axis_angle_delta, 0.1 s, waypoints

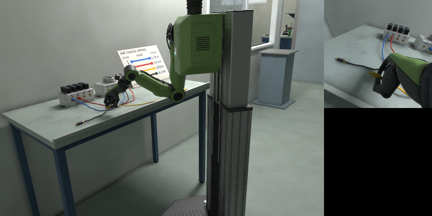R 439 -236 899, 24 30 -92, 61 -78 -10, 2, tips 18 34 106, 19 58 108, 6 44 64, -10 41 57. Base. Camera 413 1120 1343, -17 -93 -32, -98 20 -4

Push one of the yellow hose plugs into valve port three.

position: -0.1 0.0 0.0; rotation: -0.38 0.92 0.11 0.2; gripper: 0.0; thumb: 0.1 0.4 -0.2; index: 0.1 -0.5 -0.3; middle: 0.0 0.0 0.1; ring: 0.0 0.0 0.1
base: 0.0 0.0 0.0
